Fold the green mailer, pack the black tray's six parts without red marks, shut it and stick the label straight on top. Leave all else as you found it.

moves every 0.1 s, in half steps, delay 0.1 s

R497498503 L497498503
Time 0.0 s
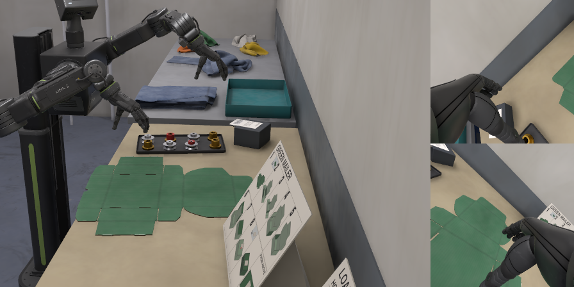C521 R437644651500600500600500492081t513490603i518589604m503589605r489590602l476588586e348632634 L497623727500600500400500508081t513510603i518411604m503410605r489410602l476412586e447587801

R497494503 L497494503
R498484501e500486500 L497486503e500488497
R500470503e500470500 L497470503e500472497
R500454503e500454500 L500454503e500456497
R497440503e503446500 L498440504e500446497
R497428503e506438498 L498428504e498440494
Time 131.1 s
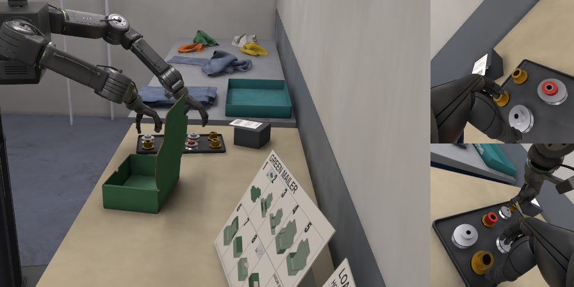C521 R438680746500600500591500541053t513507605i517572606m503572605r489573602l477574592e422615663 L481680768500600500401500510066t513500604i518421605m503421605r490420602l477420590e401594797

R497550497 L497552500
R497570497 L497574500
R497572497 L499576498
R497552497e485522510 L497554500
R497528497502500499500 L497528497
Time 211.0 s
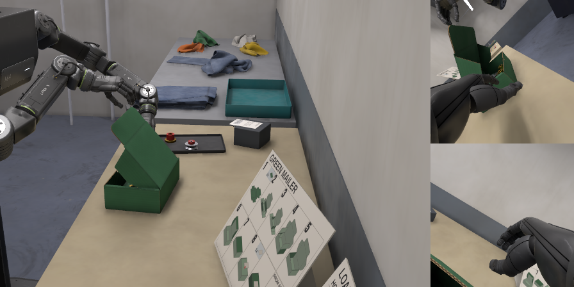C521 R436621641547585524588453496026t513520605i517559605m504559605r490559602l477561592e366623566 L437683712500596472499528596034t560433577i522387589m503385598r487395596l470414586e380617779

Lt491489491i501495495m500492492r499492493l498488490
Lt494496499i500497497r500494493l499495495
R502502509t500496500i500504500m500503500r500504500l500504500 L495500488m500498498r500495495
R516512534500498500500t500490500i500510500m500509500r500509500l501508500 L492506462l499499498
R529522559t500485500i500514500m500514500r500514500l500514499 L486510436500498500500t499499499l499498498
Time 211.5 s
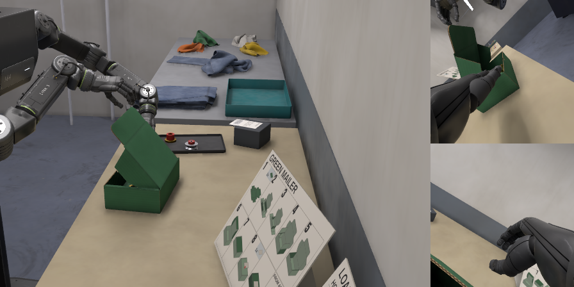C521 R437621642547585524588453496030t512518605i518561605m504561606r490562602l477563592e367624568 L437683711500596472499528596025t547413563i522380581m504372586r485378582l467398574e380617778

R538530576500496500500i500511500 L484514419500496500500
R537534581l500507499 L483516418
R530536576500496503500e538518567 L484522428l500499498
R519538565500498506500i500501500r500501500e529514556 L485526445499498498500l500499499
R504542549501498510500 L490532467l500501500
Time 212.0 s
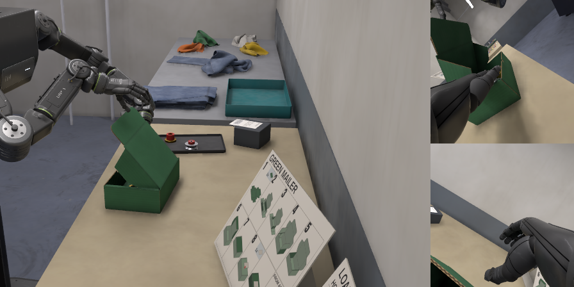C521 R444628657545586525589454498056t512505605i518574606m504573605r490574602l477576591e375628582 L434687696500596472497528596024t546412562i522379581m504371586r485378582l466396571e383622773

R489546533500500513500 L494532484
R476546518502500514500 L495522494
R465546511500500513500
R455550506
R451556507 Ll501501502
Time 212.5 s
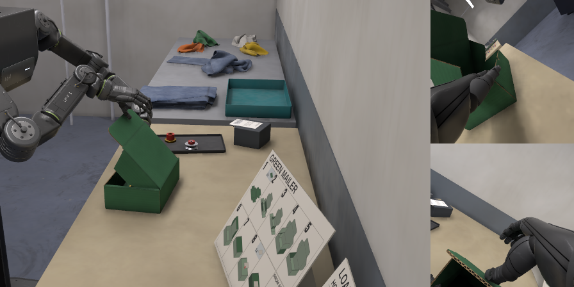C521 R441637662538589525592462498056t512506605i518574606m504574605r489574602l477576591e373632585 L433691693501596472497528596024t546412562i522379581m504371586r485378582l466396569e383625771

R453560506500500500500e461528491 Ll501501502
R460564505501500492500t500495500e457528492 Ll500501502
R467564504500500482500
R473564502499500474500t500495499 Lr499500500
R484556500498500470500 Lr498499498l500503504
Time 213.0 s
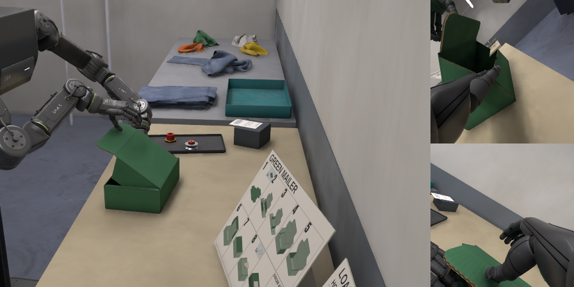C521 R433649664542587525590457498053t513508605i518574606m504574605r489574602l477576591e364638584 L433691693501596472497528596024t546412562i522379581m504371586r487381586l466395569e383625771

R494548500498498470500t499493499 Lr497498497
R502540499498498470500t498491500 Ll501503504
R504536499500500469500t498490500 Ll501504504
R510534497500500469500t498490500 Lr496495494l501504505
R515530496500500469500t498491500 Lr496494493
